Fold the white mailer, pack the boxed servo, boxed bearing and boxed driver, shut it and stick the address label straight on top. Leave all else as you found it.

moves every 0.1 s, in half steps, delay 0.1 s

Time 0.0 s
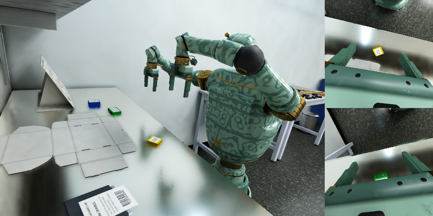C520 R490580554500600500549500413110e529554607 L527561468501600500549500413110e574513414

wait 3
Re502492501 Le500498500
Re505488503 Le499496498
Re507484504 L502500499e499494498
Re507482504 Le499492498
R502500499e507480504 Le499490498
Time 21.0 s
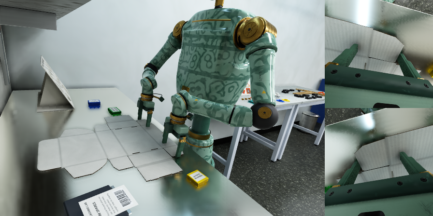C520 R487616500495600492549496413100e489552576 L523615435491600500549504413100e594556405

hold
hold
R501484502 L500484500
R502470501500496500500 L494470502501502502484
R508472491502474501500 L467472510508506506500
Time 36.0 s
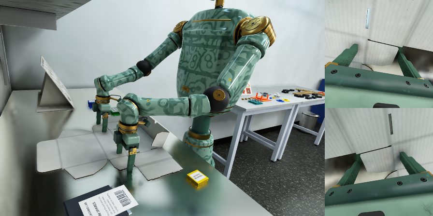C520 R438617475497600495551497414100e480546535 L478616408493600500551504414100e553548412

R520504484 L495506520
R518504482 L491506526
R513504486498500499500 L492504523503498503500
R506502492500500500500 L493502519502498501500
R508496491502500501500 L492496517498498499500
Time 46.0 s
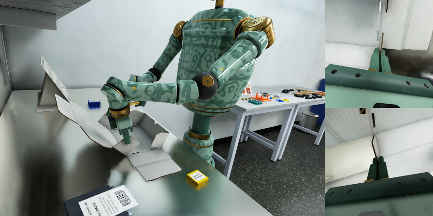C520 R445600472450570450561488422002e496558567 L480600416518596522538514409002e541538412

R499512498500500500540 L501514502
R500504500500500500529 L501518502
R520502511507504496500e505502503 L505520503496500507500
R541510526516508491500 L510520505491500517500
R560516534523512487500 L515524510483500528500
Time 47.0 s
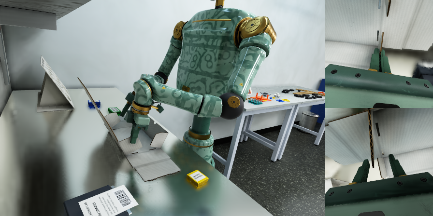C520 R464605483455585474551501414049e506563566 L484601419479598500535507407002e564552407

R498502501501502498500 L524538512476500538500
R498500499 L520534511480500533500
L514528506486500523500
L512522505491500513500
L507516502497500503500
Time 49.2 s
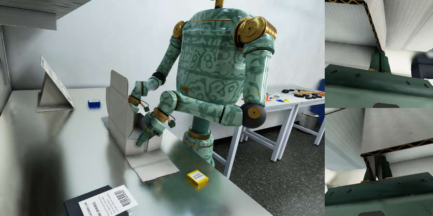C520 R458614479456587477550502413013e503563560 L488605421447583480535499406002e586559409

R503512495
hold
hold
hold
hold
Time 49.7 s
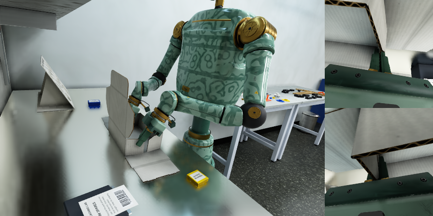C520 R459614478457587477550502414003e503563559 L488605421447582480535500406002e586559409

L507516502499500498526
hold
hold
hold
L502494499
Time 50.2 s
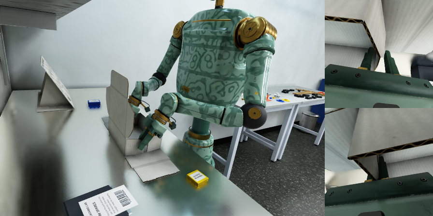C520 R459614477456587477550502413002e504563559 L489607422447583480535499406028e587559409

L517474501
L534450502502500499500
L547438488510498497500
L546440466520496496491
L539458432534492496500e548446428
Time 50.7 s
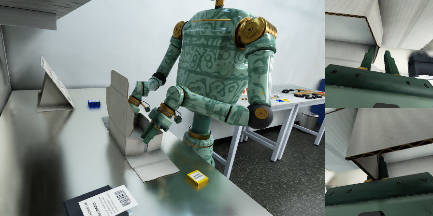C520 R459614477456587477550502413002e504563559 L496598421448583482535501406028e592558406

L529478406548490494492e547430418
L523490393553488495500
L518496391552490499496
L516514391545492504500
L511534397538496508495
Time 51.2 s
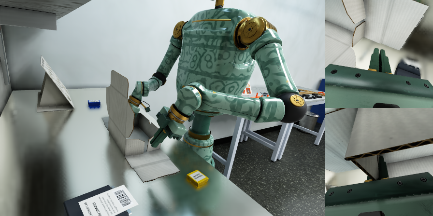C520 R459614477456587477549502413002e504563559 L504592399451586511542535417003e603542389

L510544412528498511500
L506540434518498511500
L504526463510500507500
L500510487
hold
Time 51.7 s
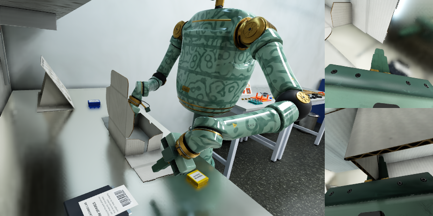C520 R459614477456587477549502413002e504564559 L507601379444577530540557428000e603541389

hold
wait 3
L498500501
hold
hold
R499512502489500497500 L497502503499498498500
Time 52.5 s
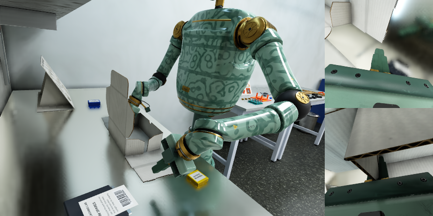C520 R459614477456587477549502413002e504564559 L507601379444577529540557428000e603541389

R499512504479500492500 L494502508
R499512504471500488500 L493498512
R499512504474500489500 L490494515502500501500
R501512502481502493500 L482496530510500505500
R501512502491502496500 L473496543515500508512
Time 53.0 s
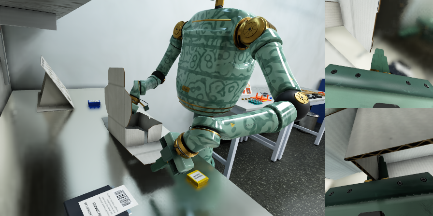C520 R459614478464585462549482415002e502562567 L505601382444577530541557429000e602542389

L476482540515500508500
L482462530515500508526
L483462534517500509500e502508508
L477472542520500511521
R504512499496500501500 L474492547525500514500
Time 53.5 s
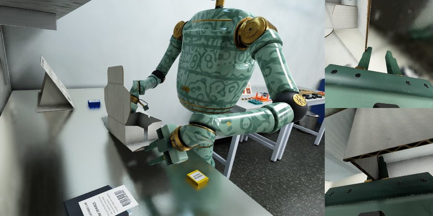C520 R459614478464585462548481414003e502562567 L500594391437567540536570438050e601544391

R504512499501500502500 L471510550525500515500
L470518555523500514500
L467518560520500511500
R504512499498500501500 L469518557514500506500
R504512499501500502500 L473518550510502505500
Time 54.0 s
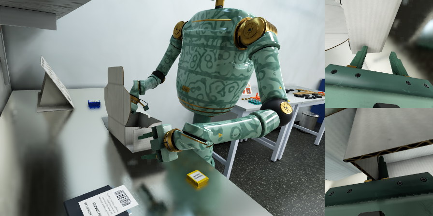C520 R459614478464585463548483414003e502562566 L492596404430550552527585454056e596553400

R504512499506500505500 L481510535506502505500
R503512497508500506500 L488498522505500503500
R503512497510500507500 L490490515500500500500
R503512497513500509500 L487488520498500499500
R504514499517500509500 L483490528495500497500
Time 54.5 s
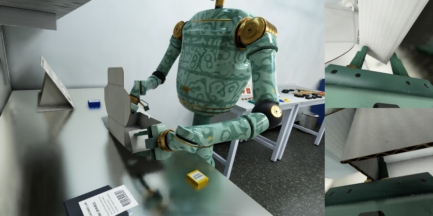C520 R459614478461585466549488414003e503562565 L489597410429546553525587457057e594554402

R504516499517500509500 L481492535494500495500
R504516501517498508500 L475498543493500496500
R504520501514498504500 L472504552493502496500
R506520498509496502500 L469506557490502493500
L474510541477500486497
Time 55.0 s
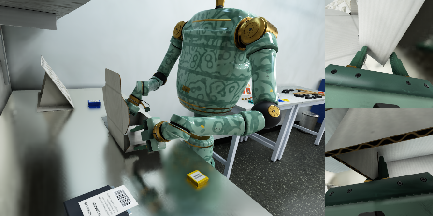C520 R459613478455586476548500412003e505564560 L484596418432553550528582451057e592555402

L484516530453502474500e460494497
L489522520430502460496e437496504
L494530508418498455500
L494536502418498455496
R506518498 L500540492435498465500
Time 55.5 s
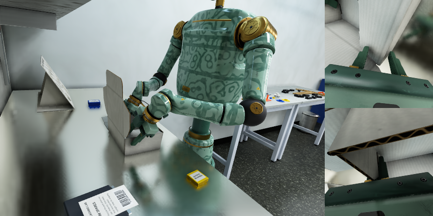C520 R459613478454586477548502412002e505564559 L481600425451585518545543421050e579554403

L502542487457500475491
L509538481475500485500
L510534478482500489490
L510526478490500493486
L510524478494500495490
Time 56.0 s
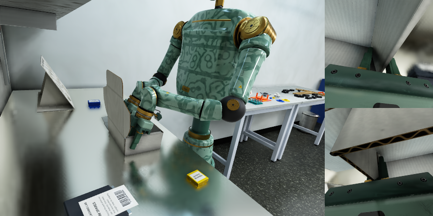C520 R459613478454586477549502413002e505564559 L481608423469594484550501413026e567555410

L509520481497498497485
L508516483497498497490
L505510488497500497493
L505506488497500497494
L505500490499498498494
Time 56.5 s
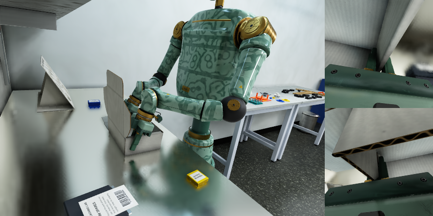C520 R459614478454586477549502413002e505564559 L482610421469594484550501413012e568555409

L504496491499498498495
L502494491499500498495
L500496494499500498500
hold
hold
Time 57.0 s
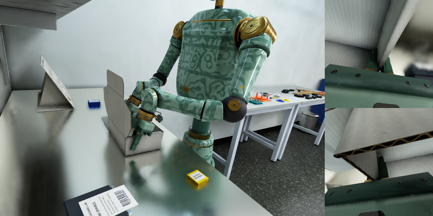C520 R459614477455586476549501413002e505564559 L483609421470594483550500413009e568555409

hold
hold
R502516501502500499526 L495504491494500508509
R505512503e497498503 L490510488486500517500
R516488512 L492516486483498513500
R528456523 L499524490486498502509
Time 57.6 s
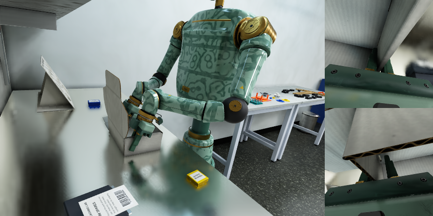C520 R460614477456587477549502413028e504564559 L482610420464591478549499413010e570555409

R535426534498498501500 L504532493488498495500
R531416543497498497497 L507530494490500495500
R500432550492498488500 L507532494492500494509
R464454554487498477497e466472562 L507532494
R433474557481496470500 L507530494
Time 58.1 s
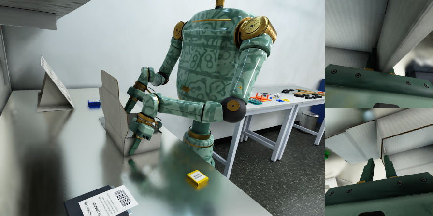C520 R464597488461588472550495414023e508563569 L481613419465590474549494413013e569556411

R416482560477496465497 L505528494496498499500
R408488562475496464500 L503516497499498502500
R408494562475496466497e458454548 L502504499504498505500
R410514562473498472500e475472528 L501496502506500507500
R419532557473500479497e486488508 L499488502506500507500
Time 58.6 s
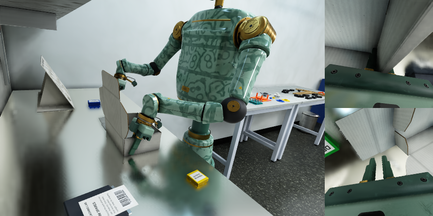C520 R443595504489588453546463419017e494551585 L481613419464590476550497414012e569556410

R432542551477500486500e491496492 L501490502
R447540540483500491497 L501494502501500502497
R471526523
R490510507498500499497
hold
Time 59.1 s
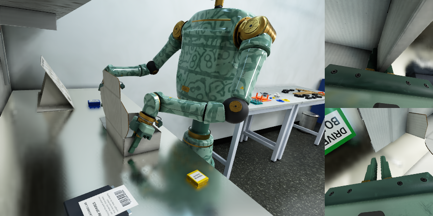C520 R429603513498580439541445427006e492550584 L481612420462590478550500414009e571556409

R502502499501500502497
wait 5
L502500499
hold
hold
L502498499
hold
L502500499502500501495
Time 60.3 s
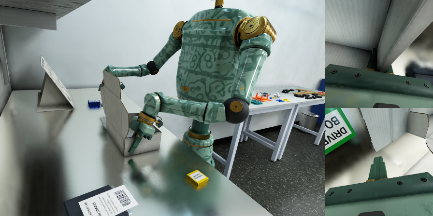C520 R429603513498580440542446427000e492550584 L481612419462590478550500414009e571556409

R500498500499502498500 L501500498510500505495
R499496498 L503498497520500511495
R502494493499502498500 L503498495525500514500
R509494487497500497500 L503500497525502514500
R517496472490500495500 L501498498517500509500
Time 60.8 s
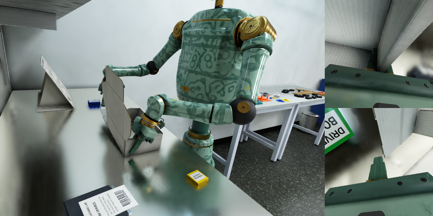C520 R430603512498579439540445427000e491550583 L482612419455589490550515415009e575555406

R525494457485500492512 L501498498508500506500
R524480460485500492500
R518462470485500492536
R516460470485500490500
R520472463480500489520 L497498505
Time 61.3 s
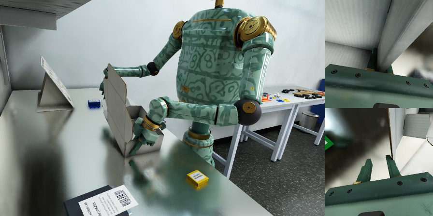C520 R434597504503571430535434434036e492551582 L482612418453588494549521415009e578554404

R522490456475500486500 L495498504
R525508449473500485500 L493498506502500501500
R530518439475500486500
R529514437480502489500 L496498501500500500500
R529514443488500493500 L498498501498500499500
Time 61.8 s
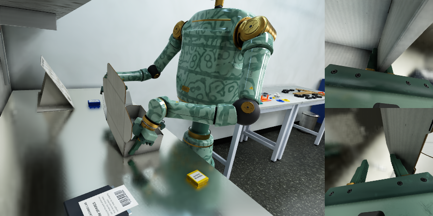C520 R440597492510555417526418449055e495555576 L481612418453588494549521416009e577554404

R523514451490500495500 L497498503495500497500
R515508466493500496500 L495498504493500496500
R510500476 L493498506493502496500e482498501
R507494481 L493498504493502496500
R509490481503500503500 L497498503490502495500
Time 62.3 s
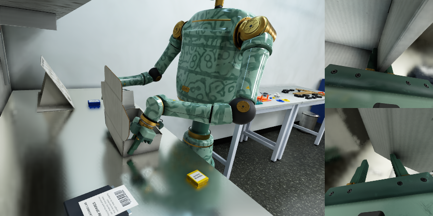C520 R445598482512548413522414455056e497559569 L480612418456589488550513414009e574554405

R512488476506500505500e505504490 L496498501488500493500
R512490471507500504500 L498500499485500492500
R516496464507500504503 L499502496483500491500
R521506458510500505500 L496500501487500491500
R523510458515500508500 L498500501
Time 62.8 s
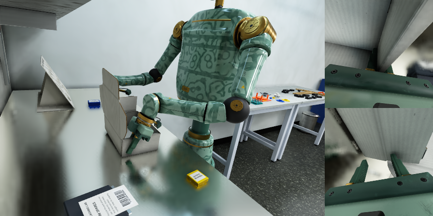C520 R448597475510554416526417450058e497560566 L479612418461590480550503413009e570555408

R522508460525498514497 L498500501
R521516467547498526500
R515524479572498539496e474492455
R507532490582498547500e477494430
R503538495582498547497
